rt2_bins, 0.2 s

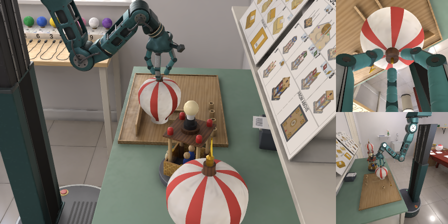R 444 -3 216, -1 0 -100, -90 -43 0, 35, tips 0 -26 153, 23 13 153, -22 13 152. Base. Camera 504 -1227 838, -2 84 -54, 100 3 1

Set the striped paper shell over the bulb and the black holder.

0 128 128 118 128 128 129 194 128 128 128 128 128 128 128 128 128 128 128 128
